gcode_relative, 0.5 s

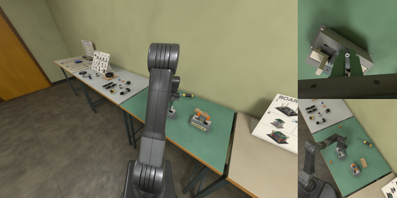R 542 -171 69, 0 0 -100, 0 -100 0, 8. Base. Camera -81 0 618, 79 1 -61, 1 -100 0

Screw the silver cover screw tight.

G91 G1 X0.0 Y0.4 Z0.1 A0.0 B0.0 C6.0 S23.0
